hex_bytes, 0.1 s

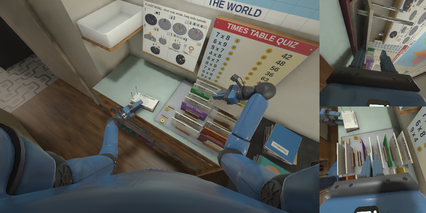R 312 593 433, -54 73 42, 56 -6 83, 8. L -129 765 488, 77 -1 64, -1 -100 -1, 46. Base. Camera 821, 0 85 52, 100 0 0

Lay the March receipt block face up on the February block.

8F174D8A18A384D8B9FEE70C86D8157537A9860A9E800800800
